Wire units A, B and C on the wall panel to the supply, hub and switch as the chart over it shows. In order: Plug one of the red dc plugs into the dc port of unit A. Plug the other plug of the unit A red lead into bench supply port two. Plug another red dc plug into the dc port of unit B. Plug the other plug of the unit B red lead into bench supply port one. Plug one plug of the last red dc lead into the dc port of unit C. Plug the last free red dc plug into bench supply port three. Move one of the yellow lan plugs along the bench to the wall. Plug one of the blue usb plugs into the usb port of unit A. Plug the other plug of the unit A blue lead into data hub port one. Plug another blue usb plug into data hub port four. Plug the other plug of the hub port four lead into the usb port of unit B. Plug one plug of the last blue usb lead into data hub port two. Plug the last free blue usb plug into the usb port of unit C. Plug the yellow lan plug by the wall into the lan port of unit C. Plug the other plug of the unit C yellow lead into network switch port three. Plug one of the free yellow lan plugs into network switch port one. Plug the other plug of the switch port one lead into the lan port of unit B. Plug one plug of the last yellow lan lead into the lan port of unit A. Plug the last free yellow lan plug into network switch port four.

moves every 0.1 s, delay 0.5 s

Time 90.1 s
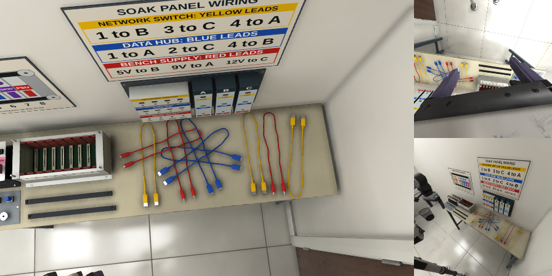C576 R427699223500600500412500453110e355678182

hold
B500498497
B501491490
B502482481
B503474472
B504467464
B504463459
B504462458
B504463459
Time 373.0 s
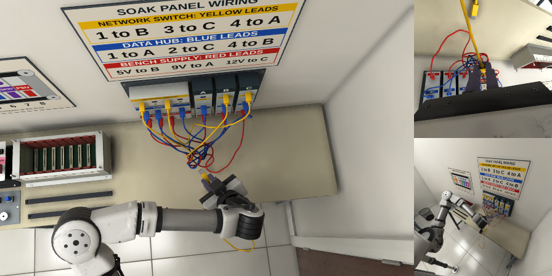C576 R495750289464576554417500444013e429688251

R496492551501510500500
R497497540501506500500
R498500526
R499502516
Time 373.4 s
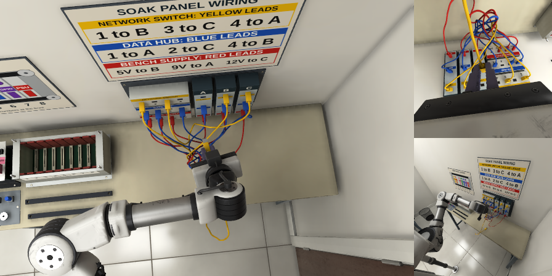C576 R495730307484576563403500476013e418691246

R500501507
hold
hold
hold
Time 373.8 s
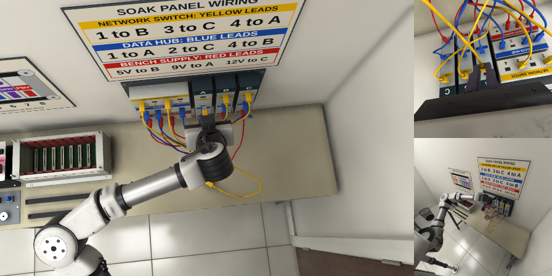C576 R494727326493576565401500489013e417698249

hold
hold
R500500503
R499501505
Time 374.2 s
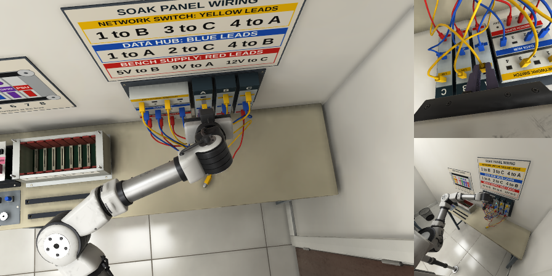C576 R494727329493576565401500489013e418699250

R499501506
R499501506
R499500507
R499500508501500500500
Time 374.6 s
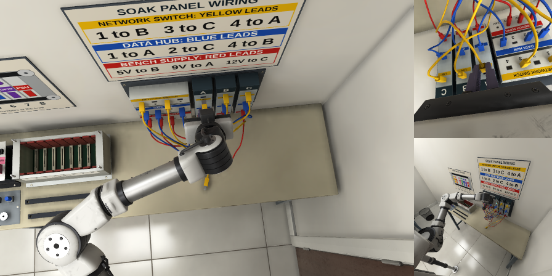C576 R494727329493576565401500489013e418699250

R499500509
R499501511502500500500
R499501512503500501500
R498501514504500501500
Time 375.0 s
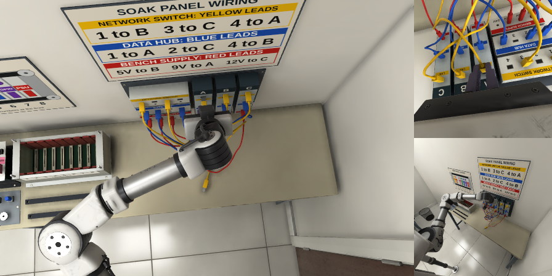C576 R494727331493576565401500489013e419699250

hold
hold
R499502510
hold
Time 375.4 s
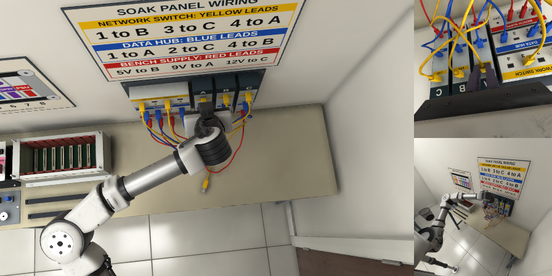C576 R494727333493576565401500489013e420699251

R499502510
R498502513504500500500
R498502516
R498502516505500500500
R498502515
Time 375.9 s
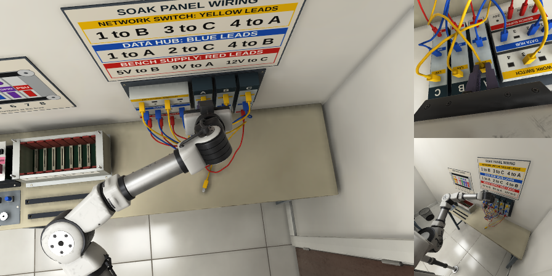C576 R493727334492575566401499489013e420699251

R499502509503500500500
R500501503501500500500
R500501501500500499500
R500501500e499505501
hold
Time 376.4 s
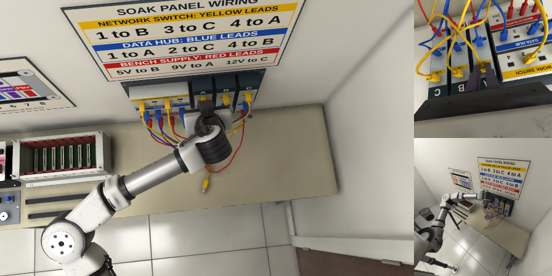C576 R493727334492575566401499489013e421699251

hold
hold
R501501500500500500510
R501500500500500500506
